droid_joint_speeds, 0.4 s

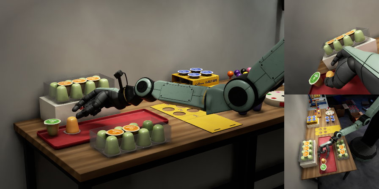R joints 8 36 53 29 -24 40, 918 -24 76, 63 62 -47, 71 -71 0, 32, tips 19 21 149, 20 91 150, 8 53 90, -13 49 80. Torso joints 624. Camera 9 1258 588, 44 -85 -28, -89 -46 -1

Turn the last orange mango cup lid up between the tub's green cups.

[-0.03, 0.10, -0.37, 0.31, 0.24, -0.33, 0.72, 0.000, 0.000, 0.000, 0.000, 0.000, 0.000, 0.000, 0.000, 0.000, 0.000, 0.000, 0.000, 0.000]
